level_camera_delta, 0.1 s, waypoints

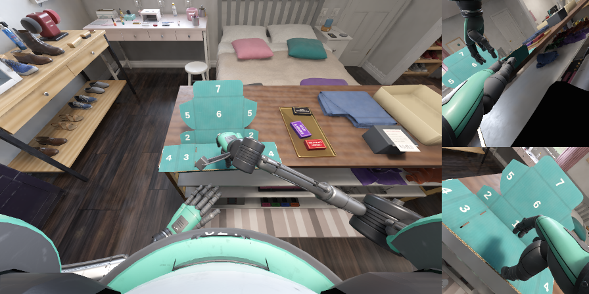R 13 450 291, -2 99 12, -27 -12 96, 71, tips 15 4 124, 23 90 125, 7 89 125, -10 40 66, -21 39 59. L -54 560 110, 38 84 38, -52 53 -66, 29, tips 56 -104 74, 27 -143 97, 4 -152 104, -18 -145 97, -40 -123 85. Base. Head 0 52. Camera 1374, 0 81 58, 100 0 0

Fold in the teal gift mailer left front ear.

R494505493506524501499t500500499i500500500m500500500r501500500l500500500 L500499500500499500501i500500500m499497496r500501500l500501501 B500500500 E502500
